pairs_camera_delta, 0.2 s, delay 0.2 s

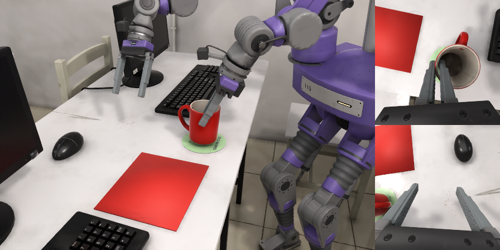R -160 -92 928, -19 98 -5, -85 -14 51, 80. L 40 -13 857, -44 76 49, 5 -52 85, 7. Camera 487, 0 -88 -48

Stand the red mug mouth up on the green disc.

R: position x=-14 y=+14 z=-3 rotation rx=+6.5 ry=-2.4 rz=+3.3 | L: position x=+1 y=+5 z=+2 rotation rx=-1.0 ry=+0.5 rz=-0.9 grip=-7
